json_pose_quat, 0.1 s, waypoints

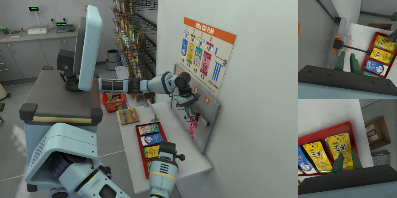R 422 -181 847, 2 17 -99, -12 -98 -17, 25. L 633 -42 1068, 22 -28 -94, -98 -4 -21, 18. Base. Camera 207 -622 1674, 24 77 -59, 96 -29 0
{"right": {"position": [0.422, -0.181, 0.847], "rotation": [0.086, -0.994, 0.061, -0.006], "gripper": 0.025}, "left": {"position": [0.633, -0.042, 1.068], "rotation": [0.022, 0.698, -0.694, 0.177], "gripper": 0.018}, "base": [0.000, 0.000, 0.000]}

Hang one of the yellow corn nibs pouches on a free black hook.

{"right": {"position": [0.423, -0.183, 0.844], "rotation": [0.103, -0.993, 0.065, -0.007]}, "left": {"position": [0.632, -0.042, 1.068], "rotation": [0.022, 0.698, -0.693, 0.177]}}
